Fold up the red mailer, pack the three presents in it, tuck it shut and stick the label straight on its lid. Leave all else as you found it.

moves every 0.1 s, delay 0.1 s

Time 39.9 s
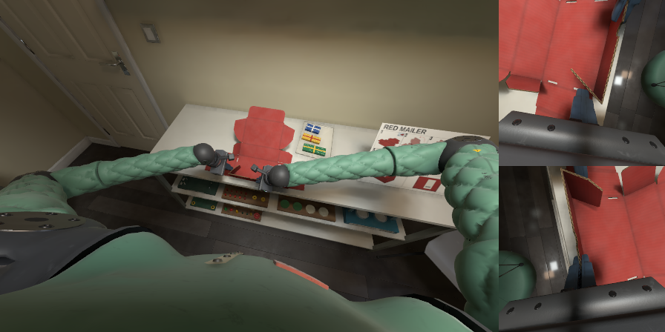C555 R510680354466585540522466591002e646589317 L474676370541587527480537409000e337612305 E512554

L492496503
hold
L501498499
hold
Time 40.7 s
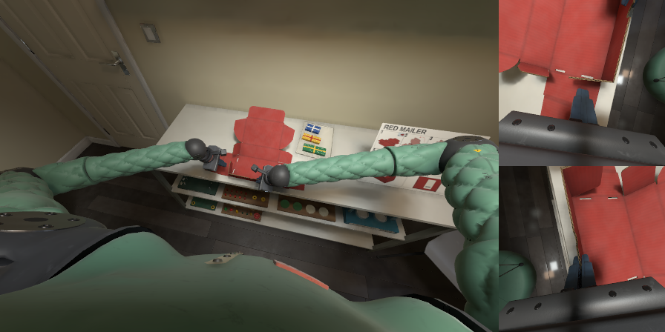C555 R510680354466585540522465591002e646588317 L468674373541587528480538410000e333607304 E512554

R503487498501500506500 L464478486519492514500
R503487497502500506500 L465480487520491513500
R504487498502500506500 L469493492518493508500
R504488499502500506500 L473509496516496503500
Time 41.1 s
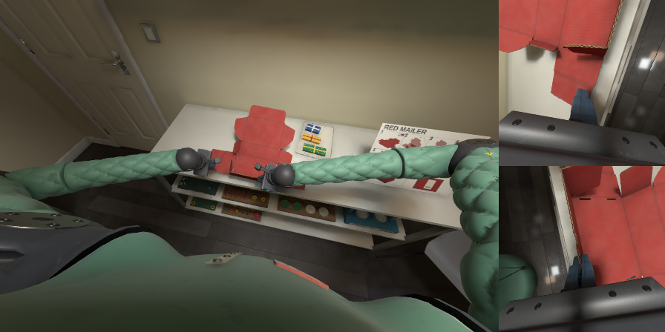C555 R511676353460582541523466591002e651588313 L454666368521582553482557420000e326600296 E512554

R503488499501501507500 L475523500515498500500
R503488499501501506500e510498491 L478530503514499498500
R502492498501500504500 L490527511510500498500
L502524520508500499500
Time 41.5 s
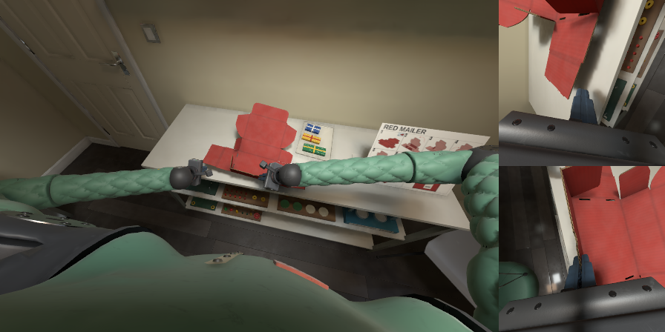C555 R513671353454578543527466590002e655588308 L443674369518568571484573434000e322597287 E512554

R501499499 L507522526507500499500
R500500500 L508516524506500499500
R499506500500500498500 L512493515504500499500
R497512499499500495500 L517469503
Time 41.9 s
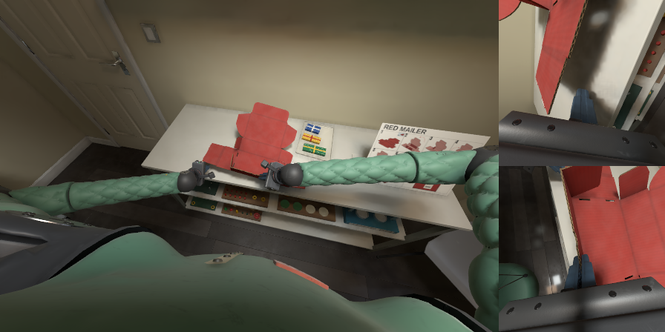C555 R513670353453577543527466590002e656587308 L445684379519560578486580442000e326608287 E512554

R496514499499499493500 L523460496e506502514
R496515499498499493500 L529463493e511509516
R497515500498499493500 L535471491e518520516
R497514499498499493500 L540476490e524529516
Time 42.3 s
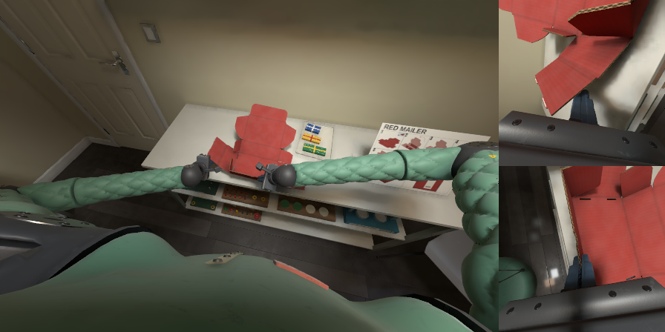C555 R511676354460581542524465591002e651589313 L454671379519559578486581443000e329610291 E512554

R498509499498499495500 L543482489e529535516
L544487489e533537516
L545492488e536539515
L539494489e533533513
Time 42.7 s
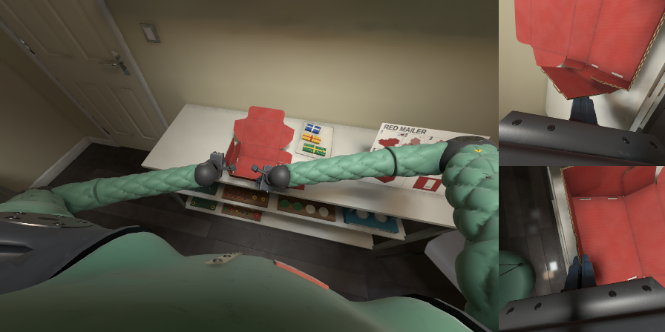C555 R510680354465585540521465591002e646589317 L471663375519559578486581443000e340623297 E512554

L507496497
L472496505
L459492504496500501500
L467483498490500502500
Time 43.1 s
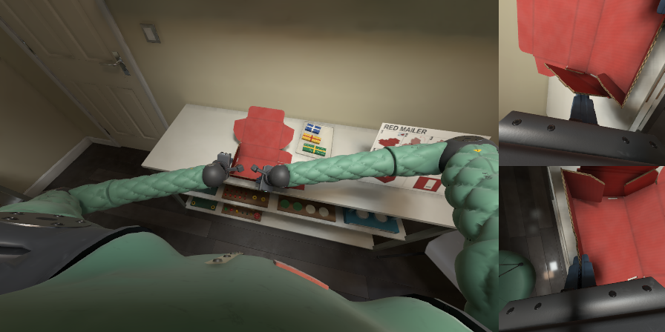C555 R510680354465585540521465591002e645588317 L474662374519559578486581443000e342626298 E512554

L481470491483500504500
L492464484480500505500
L498473487485500504500
L500489494
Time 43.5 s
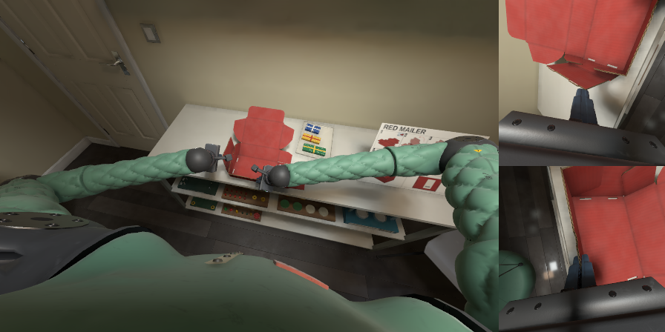C555 R510680354465585540521465591002e646588317 L465651371516575564482566427000e335612303 E512554

hold
hold
hold
R500501499499500499512 L517508489494502498511
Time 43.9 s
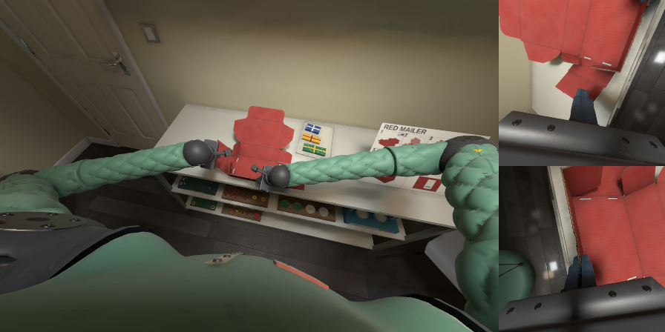C555 R510680354466585540521465591002e646588317 L464649369515579560481561423000e335610304 E512554

R500501499499500499527 L534518479488503496523
L541522475486504496500
R502496498 L540522475486504496511
R508479490 L538521475486504496500
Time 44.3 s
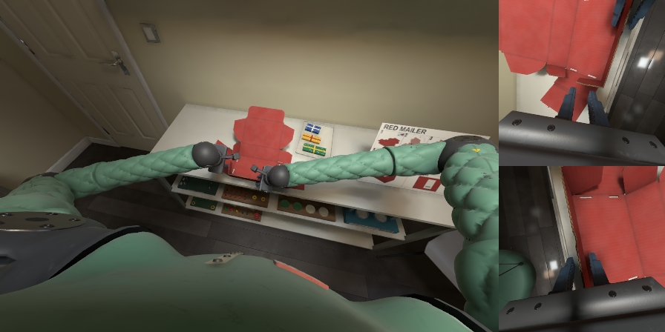C555 R510680354466585540521466592029e645588318 L476655362520586547481551416023e343619308 E512554

R516463485500501501500e518475492 L537522475486504496500
R523465492497507503500 L528524486490503497500
R527475505493514505493 L521528496495501498500
R531490522488521507500 L513531504498500499500
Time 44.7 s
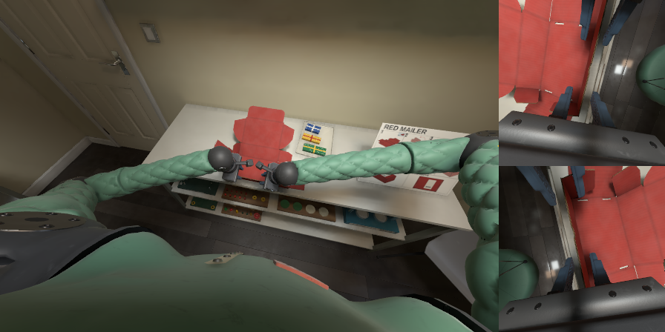C555 R516669350466585540526468591029e652581314 L490666354527592530479536409034e354631310 E512554

R536498534485526509489 L510533508499500500503
R538502538485529510500e515497484 L509532511
R536503537485529510495 L509528509501500500487e511509502
R536502537485529510500 L505518504
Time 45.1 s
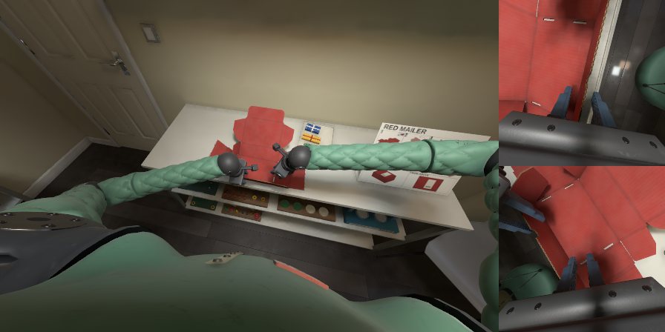C555 R530667363469589534560490580018e660578306 L495680357528592527479534408037e359637309 E512554

R536501536485528510496 L501504501500500500471
R536502536485529510500 L500499499
R536502537485529510500e502503496 L500498499500500500486
R536502538485529510500e500503499
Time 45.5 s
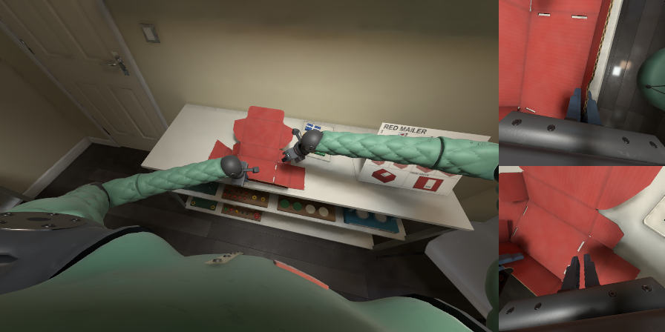C555 R546669379468591526587517546009e664579300 L496685359528592528479534408006e360638309 E512554

R535501539485529510490e498505501
R534502537485529510500e496509502
R532501534486526509500e495507504
R520500520492516505500
